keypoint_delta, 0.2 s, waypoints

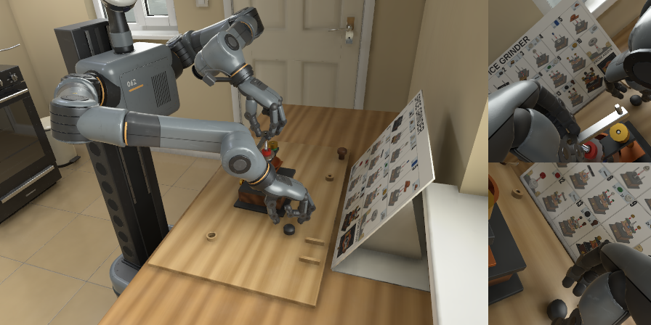R 66 552 653, 0 100 0, 99 0 15, 39, tips 17 19 123, 26 75 124, 6 74 124, -13 40 66. L 25 403 803, 0 100 -1, -92 0 39, 13, tips 17 -31 123, 25 -59 125, 6 -63 124, -14 -42 57. Base. Camera 610, -3 52 85, 100 7 0

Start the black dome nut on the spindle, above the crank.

R500526498505500501496500500t500500500i500500500m500500500r500500500 L499501510513500470491498482t502478492i499510496m500512495r500500500 B500500499
